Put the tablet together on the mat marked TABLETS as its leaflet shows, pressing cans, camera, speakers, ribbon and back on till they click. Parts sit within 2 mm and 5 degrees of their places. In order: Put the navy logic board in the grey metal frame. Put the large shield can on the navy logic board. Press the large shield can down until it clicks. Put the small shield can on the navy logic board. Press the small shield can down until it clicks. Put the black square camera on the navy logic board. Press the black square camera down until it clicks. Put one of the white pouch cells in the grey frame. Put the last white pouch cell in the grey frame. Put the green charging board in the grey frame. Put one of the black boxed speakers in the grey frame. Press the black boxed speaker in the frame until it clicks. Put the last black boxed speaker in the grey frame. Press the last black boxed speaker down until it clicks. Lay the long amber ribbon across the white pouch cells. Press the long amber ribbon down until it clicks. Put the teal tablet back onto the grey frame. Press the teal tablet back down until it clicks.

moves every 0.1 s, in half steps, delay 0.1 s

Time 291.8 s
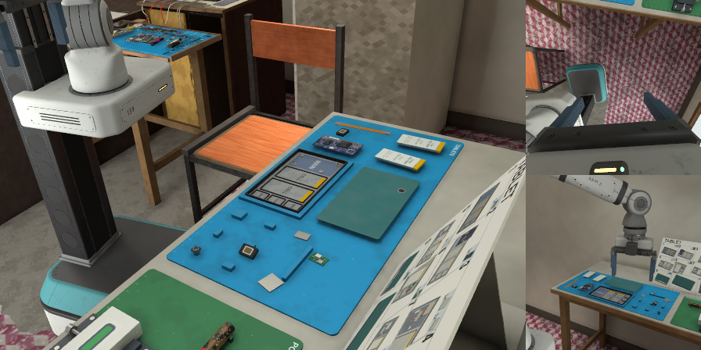C532 R400567459500600500464500407110e387480546

hold
B503500498
B510500494
B520500486
B530499477
B538499468
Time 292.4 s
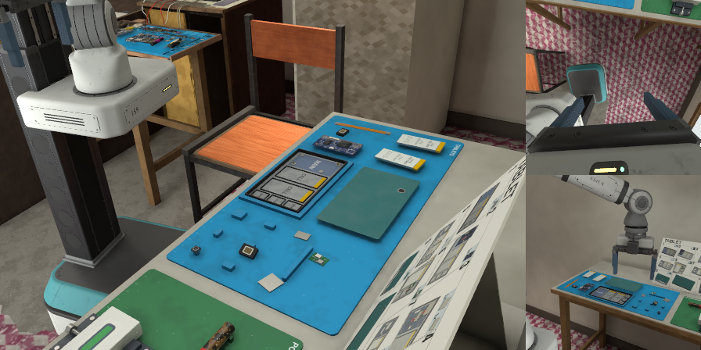C532 R403567457500600500463500407110e390480545

B546499461
R500500500 B551498454
R499500498 B555497450
B556497448
B556497448
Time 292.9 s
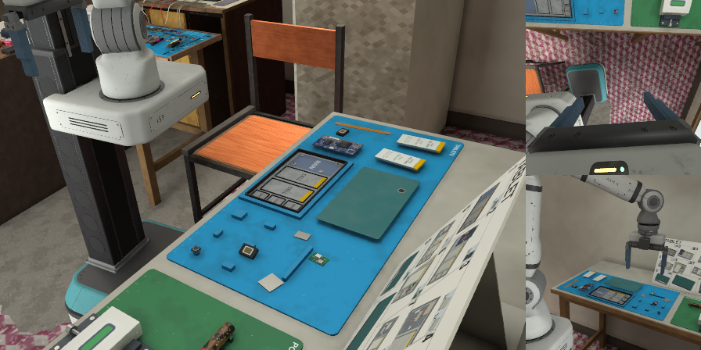C532 R415567444500600500454500411110e410480534

B552496450
B546496454
B538496460
B530495473
B519495484
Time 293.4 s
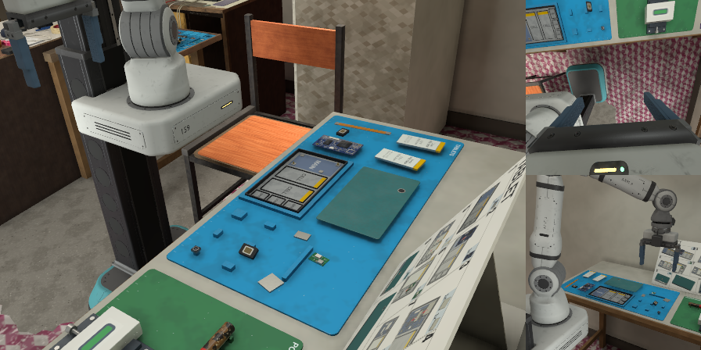C532 R421567432500600500443500418110e429480520

R501500502 B509494495
hold
hold
hold
hold
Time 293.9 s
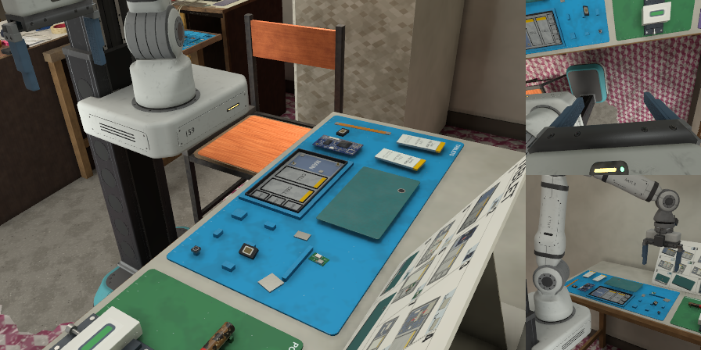C532 R422567430500600500441500419110e433480517

hold
R515508502500490500460 B500500500
R534518504500480500460
R560530507500472500460
R579540508500470500460
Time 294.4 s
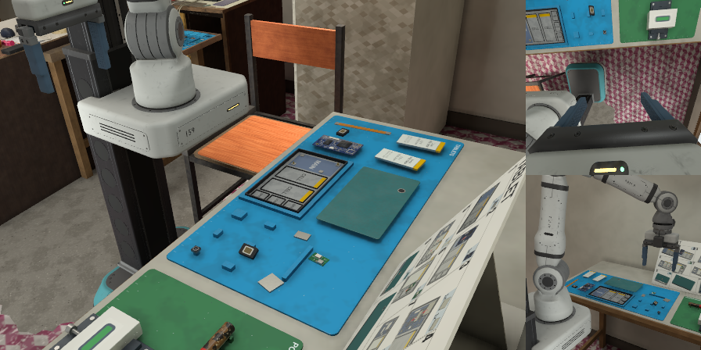C532 R427570430500600500449500414095e433480517

R593546515500468500460
R598550518500468500460
R599550524499468498465
R598550526499468498500
R599550530499468498500
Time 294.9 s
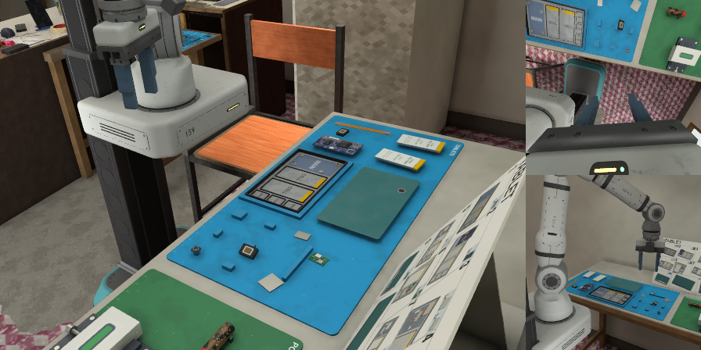C532 R450581434500600500474500403050e436480516

R600550534499468498500
R599552538500468500500
R597552541500468500500
R596552543499468498500
R595550548501468498500
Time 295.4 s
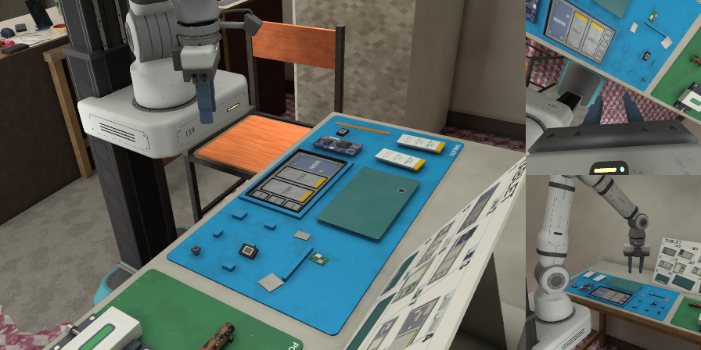C532 R474594443499600500502500400037e441481511

R594550552501468498500
R593550554499468498500
R592552559499468498500
R588550562499468498500
R587552564499468498500
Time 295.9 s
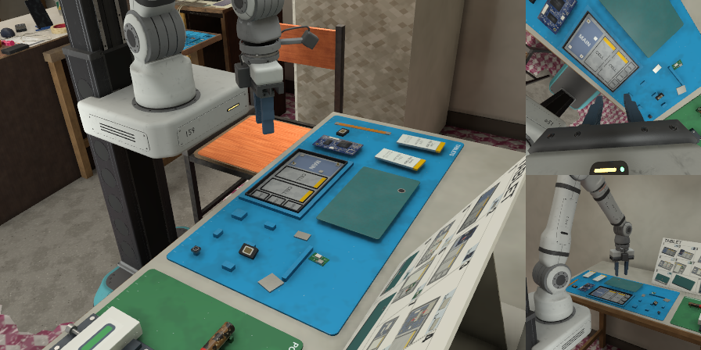C532 R498607457500600499529500404037e452483506

R584552567502470499500
R583550571502470499500
R581550572501468498500
R577550575499468498500
R574552578499468498500
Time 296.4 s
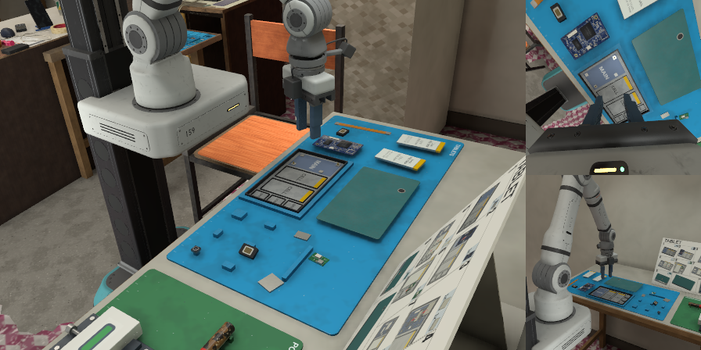C532 R518620474500600500554500416037e468488505

R571552581500468500500
R567550582501468498500
R559546577501468498500
R549540570501468498500
R536530553500474500500
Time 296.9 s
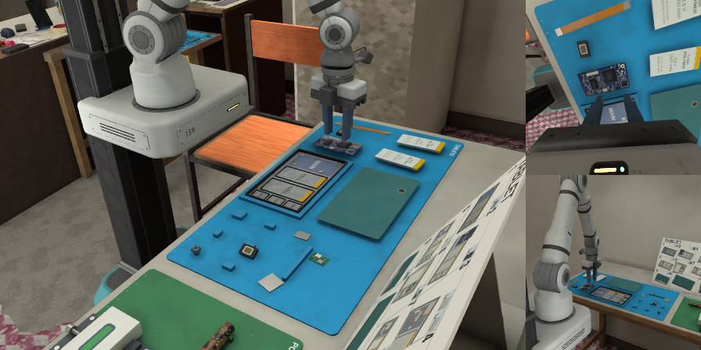C532 R534632494500600500575499434037e485495509

R524520535500480500500
R513510517502488499500
hold
hold
hold
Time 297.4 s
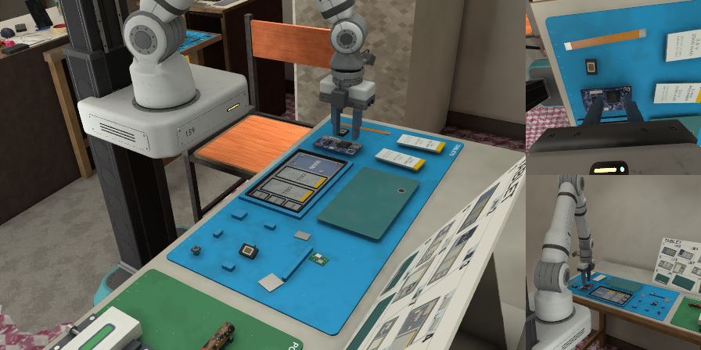C532 R539636500500600500583500444037e492499512

hold
R497512497
R495522495
R495524495498500501500
R497518497
R500510500
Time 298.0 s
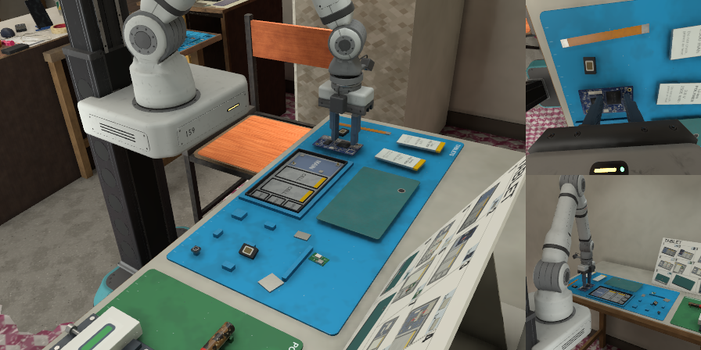C532 R538640499500600500583500444037e494500511

R500508500
hold
hold
R500500500500500500486
hold
hold
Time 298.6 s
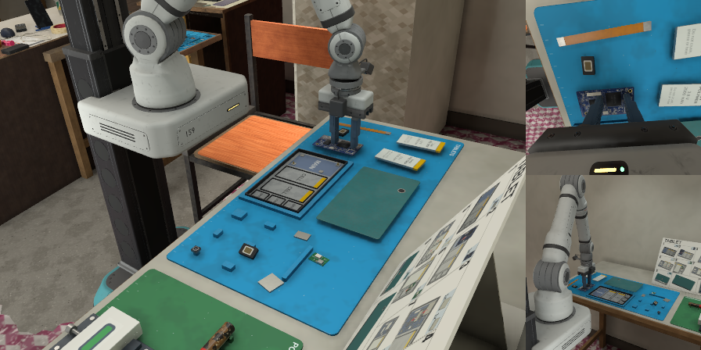C532 R538641499500600500583499444037e495501511

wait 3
R500500500500500500496
hold
hold
R500492500
R498484499
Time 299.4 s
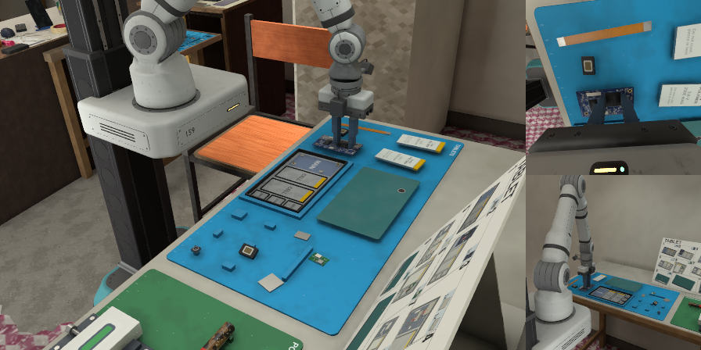C532 R538641499500600500583500444027e495501511

R491472488
R481468474
R468476455
R456490443
R450498436
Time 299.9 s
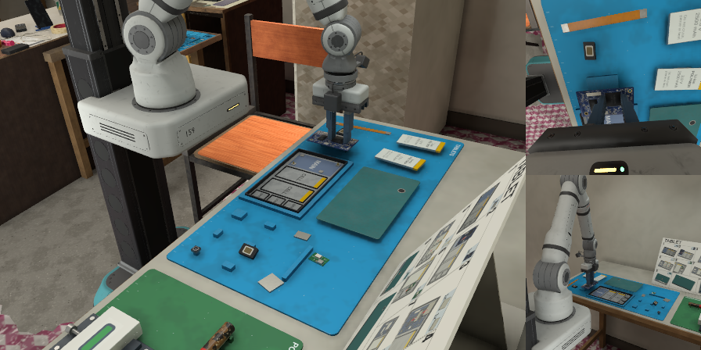C532 R533635493501600500583499444027e489498509

R453502440500498500500
R466514455
R478524471
R490520486
hold
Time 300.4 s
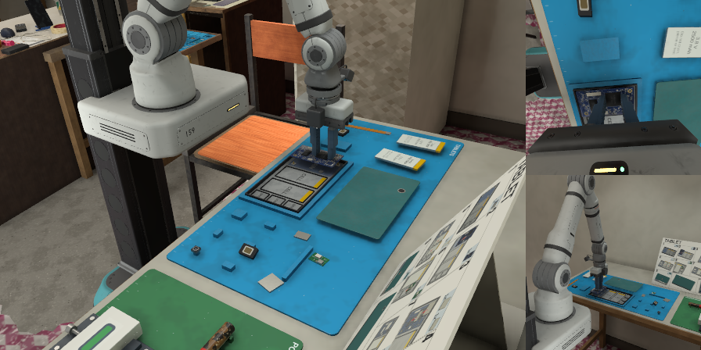C532 R525639481500600500583500445027e486497501

hold
hold
hold
R497504497
R495510495
R495514497
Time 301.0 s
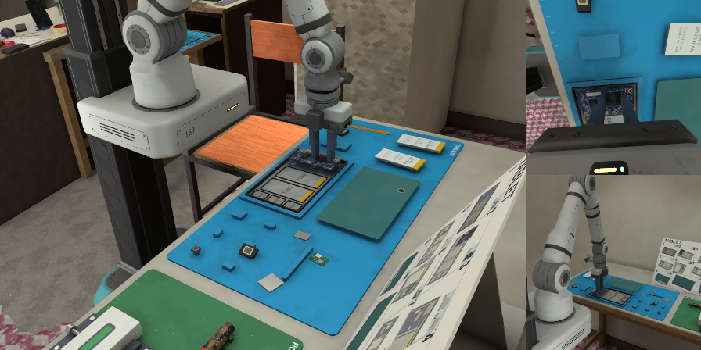C532 R524639481501600500584499445027e486498501

R498514499
R500510500498500499500
R500508500
hold
hold
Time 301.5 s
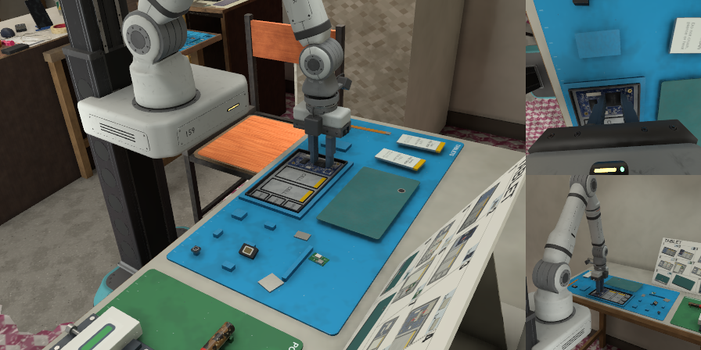C532 R524642481501600499584499445027e488500499

R500502500500500500510
R500502500500500500506
hold
hold
hold
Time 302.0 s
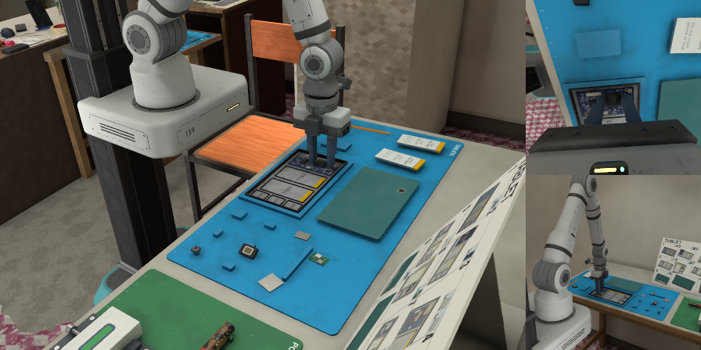C532 R524642481501600499584499445033e488500499

hold
R500488500
R499474496
R495470483500502500500
R489478466500506500507
R482484439500508500500
R474486418500508500500
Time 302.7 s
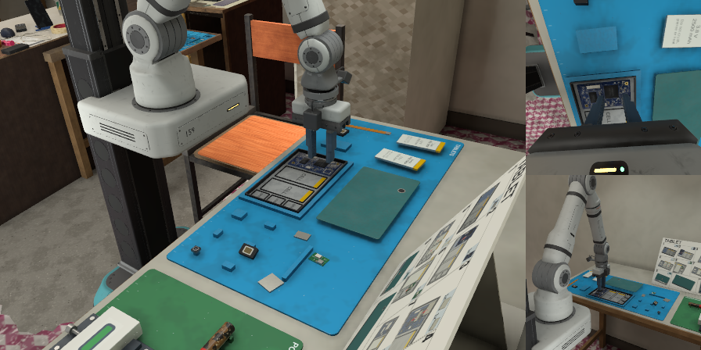C532 R523637477501600499583499444034e484497499

R470490402500508500500
R469496397500508500500
R468500395500508500500
R466500395501506502500
R469500397501506502500
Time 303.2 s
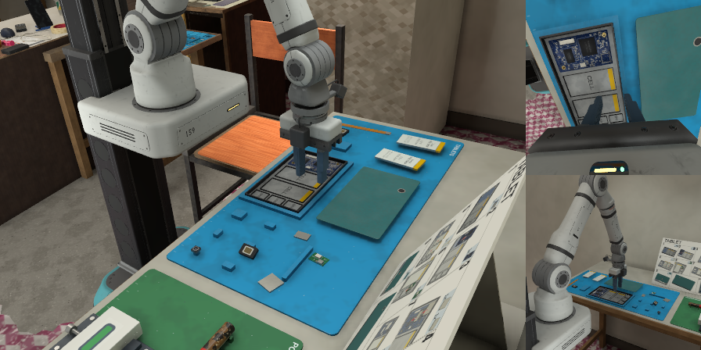C532 R516635454501600500578499438040e478499488

R469500397498508501500
R469500397498508501500
R466500395498508501500
R468500395500508500500
R468500395500508500500
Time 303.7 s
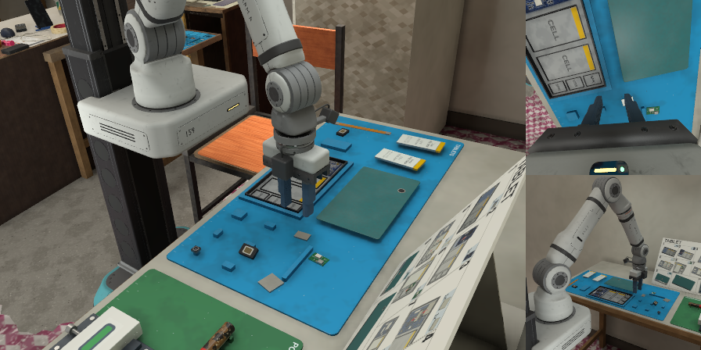C532 R508635428500600500574500433040e473504474

R469500397500508500500
R469500398498508501500
R471504404498508501500
R473510414500508500500
R479516437500506500500
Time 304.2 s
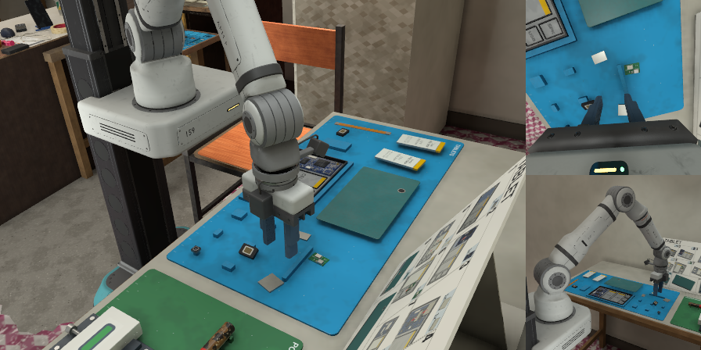C532 R500636402500600500570500428040e468513461

R487516458500504500500
R493508481498502501500
hold
hold
hold
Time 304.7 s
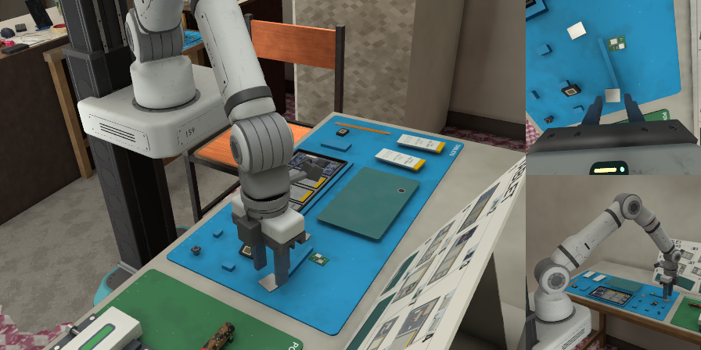C532 R497638392500600500567500426040e467518455

hold
R500512500500504500500
R500522500500508500500
R500524500
R500516500500504500500
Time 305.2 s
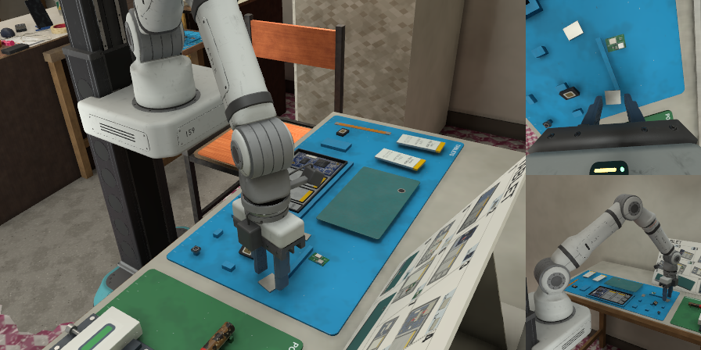C532 R497641392500600500565500424040e467520455

R498510501
R498506501
R500504500
hold
R500500500500500500487
hold
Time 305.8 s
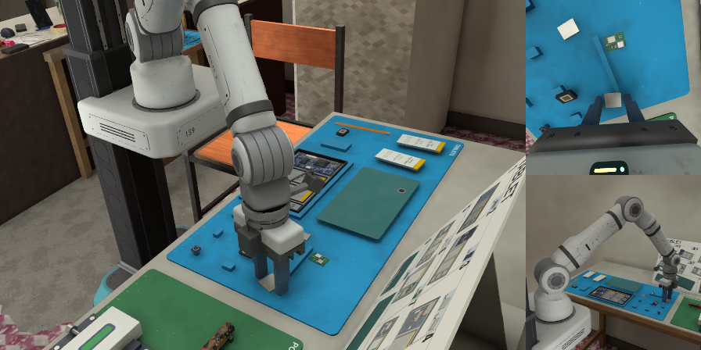C532 R497643392500600500564500423040e468521453

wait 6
R500500500500500500496
hold
hold
R500486500
R501472504
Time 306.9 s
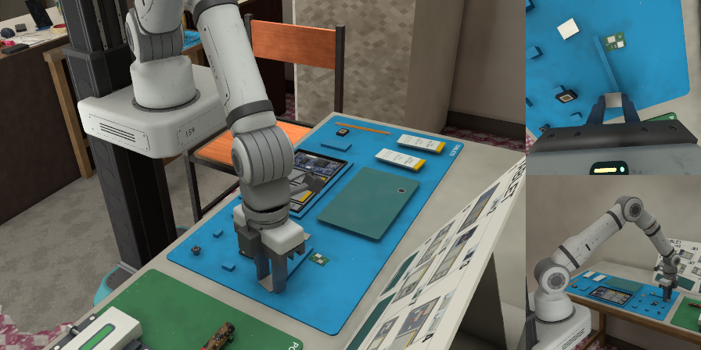C532 R496643392500600500564500423030e468521453

R505466517500496500500
R511472534500494500500
R520478561500492500500
R526480582500492500500
R530486598500492500500
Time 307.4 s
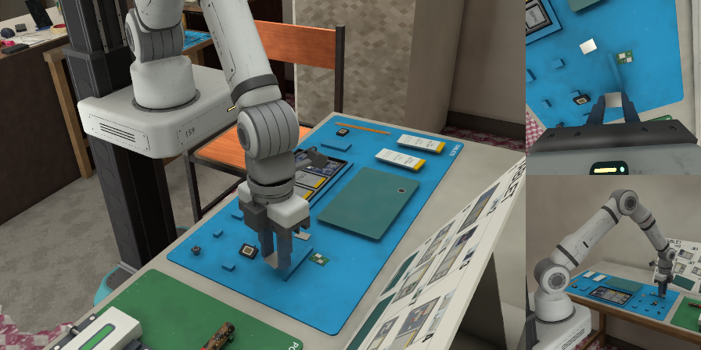C532 R499637401500600500567500426030e468515459

R531494603502490501500
R532500605502490501500
R532500605500490500500
R532498605500492500500
R531498603502492499500
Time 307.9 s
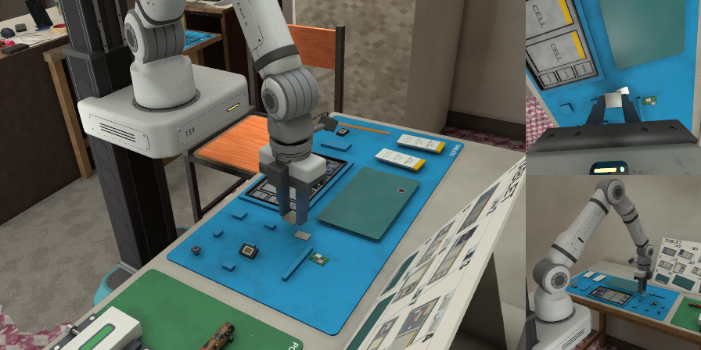C532 R507635427500600499573500431030e473505472

R531500603502492499500
R531500603502490499500
R532500605500490500500
R534500605500492500500
R532500605502492499500
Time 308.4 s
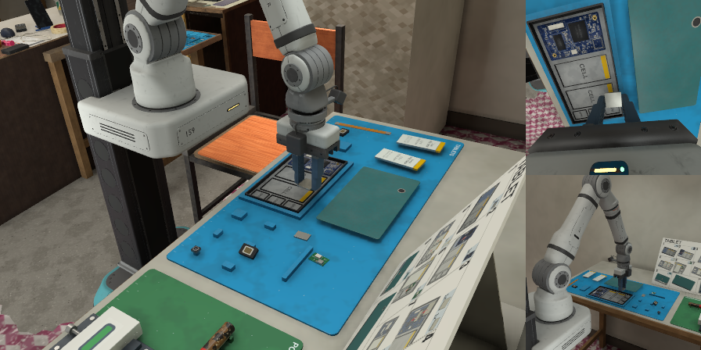C532 R515636453500600499578500437030e478500486

R531500603502490499500
R529506596502490499500
R527514586500492500500
R519520563502494499500
R513520542502494499500
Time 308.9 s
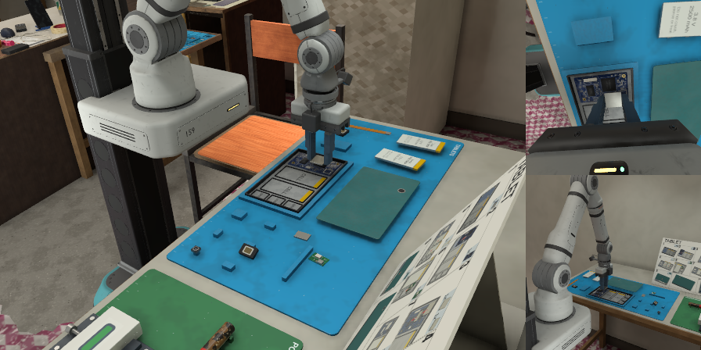C532 R523637477499600500582500443030e483497498

R505512519
R502504508
hold
hold
hold
R500506500498500501500
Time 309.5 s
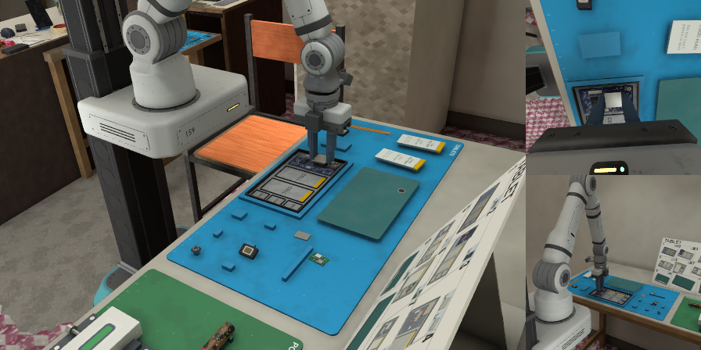C532 R524640481500600501583501445030e486498500

R500512500
R500514500498500501500
R499510498
hold
hold
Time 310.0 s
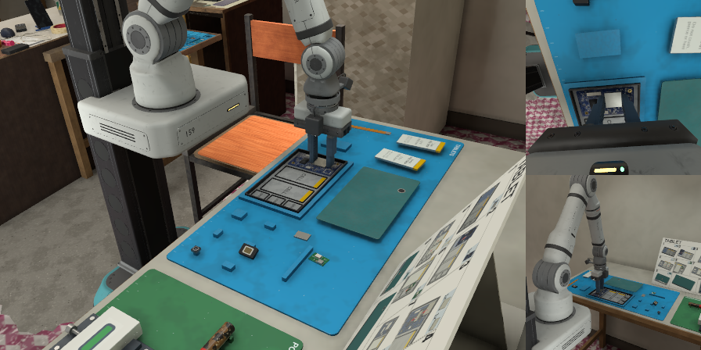C532 R524642481499600499583500445030e488500499

hold
R500502500500500500510
R500500500500500500505
hold
hold
R500500500
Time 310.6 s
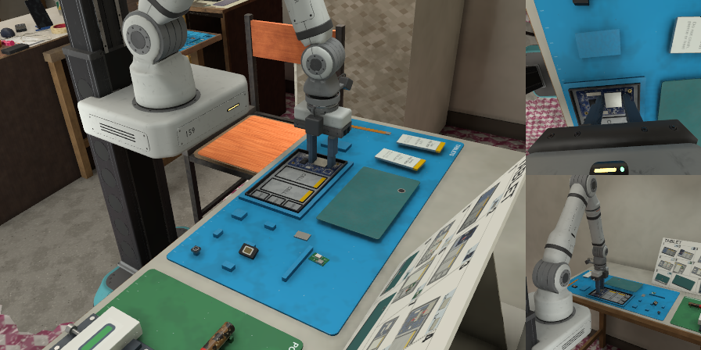C532 R524642481499600499583500445035e488500499

hold
R500496500
R500490500
R500488500501500498500
hold
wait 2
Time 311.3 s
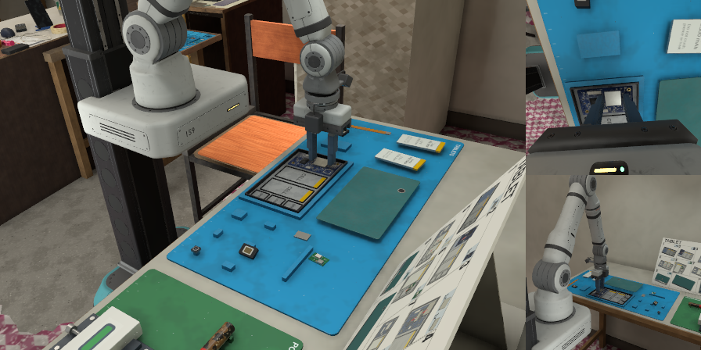C532 R524640481500600500583500445035e487499500

R501500502500500500466
hold
hold
hold
hold
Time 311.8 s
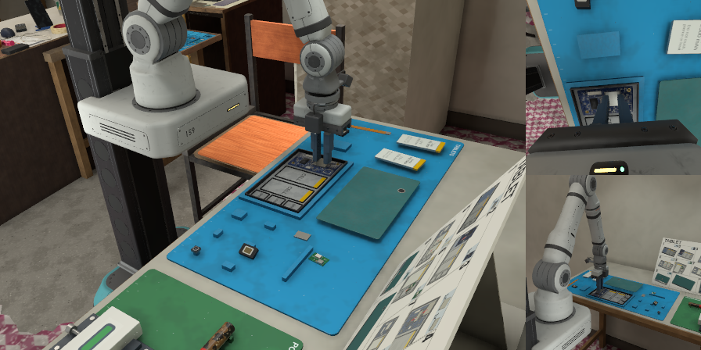C532 R524640481500600500583500445010e487499500

hold
hold
R500502500
R500506500
R500508500
R500508500
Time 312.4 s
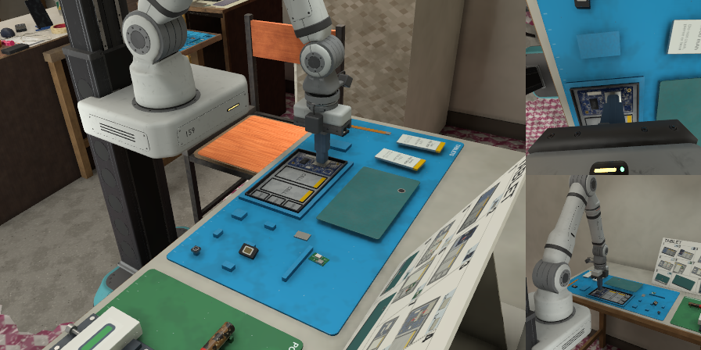C532 R524641481500600500583500445000e487499500

R500510500
R500514500
R498516501
R498518501
R499518498501500502500
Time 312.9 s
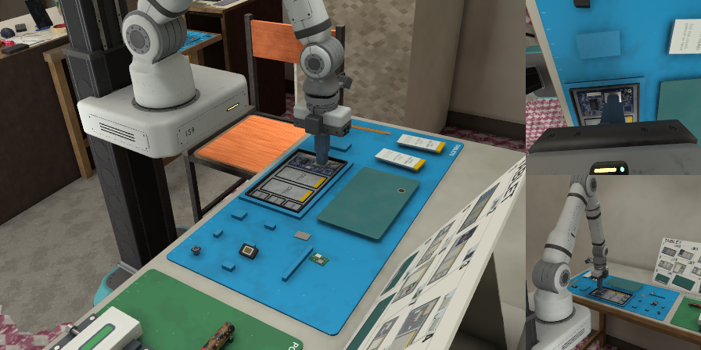C532 R524641481501600500583499445000e488500499

hold
hold
R499498498
R499480496
R495470483
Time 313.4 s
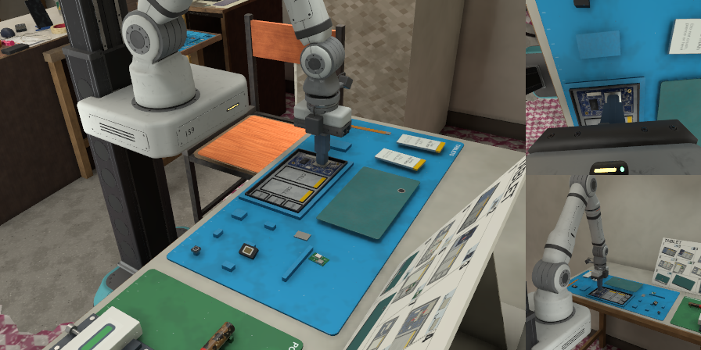C532 R524641481500600500583500445000e488500499

R488470464500502500535
R485480436
R481488412500502500500
R478494398500502500500
R476498393
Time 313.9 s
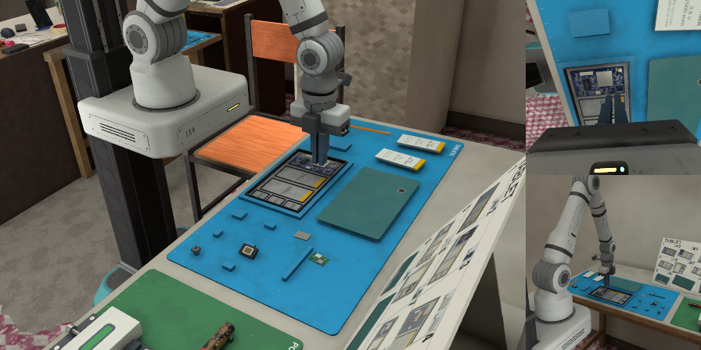C532 R521636469500600500583500444009e482497495

R476500391498502501500
R475500389498504501500
R475500389
R476500391
R476504399500502500500
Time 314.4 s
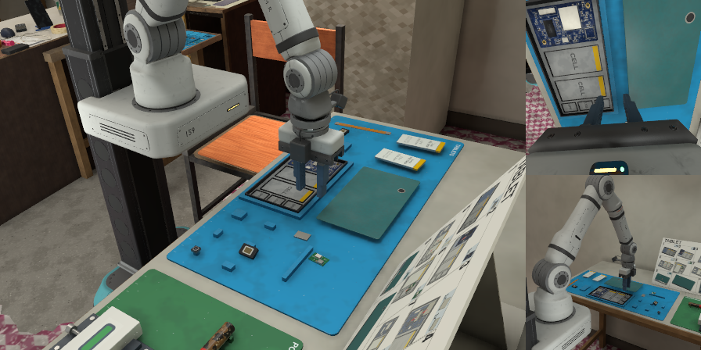C532 R515635442500600500581500442035e477502481

R479508410500504500500
R485514434
R491516457498502501500
R495512481
hold
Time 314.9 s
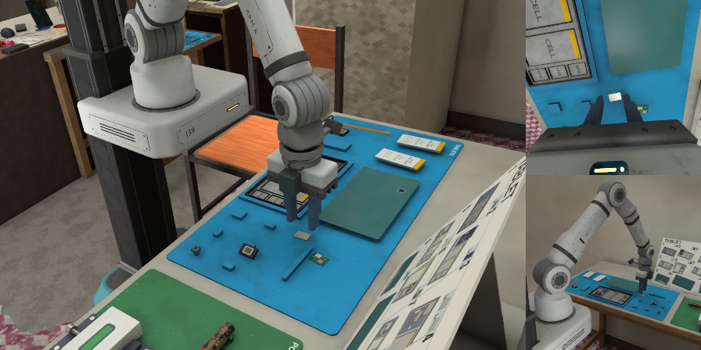C532 R510638422500600501580501440035e475509470

R500500500
hold
hold
R502502499500486500500
R502506499500474500500
R500512500500478500500
